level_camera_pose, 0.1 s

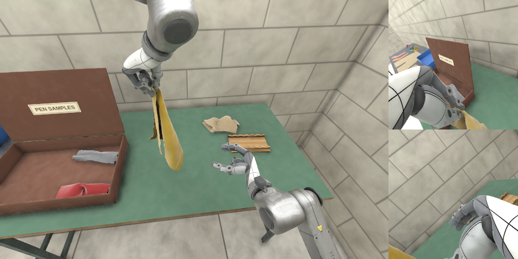R 91 464 360, -81 26 52, 54 0 84, 60, tips 12 13 134, 25 89 135, 7 89 136, -11 43 71. L -121 255 437, 7 97 22, 96 0 -29, 0, tips 18 -44 134, 28 -53 135, 3 -48 134, -11 -47 60. Base. Camera 1509, 0 69 73, 100 0 0
R523616340419526552554500584060t500500500i500500500m500500500r500500500 L470564359507597522596500471000t500500500i500500500m500500500r500500500 B500500500

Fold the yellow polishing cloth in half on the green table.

R522616339422526557559500581060 L469564360504597522598500481000t502480492i495511496m502506496
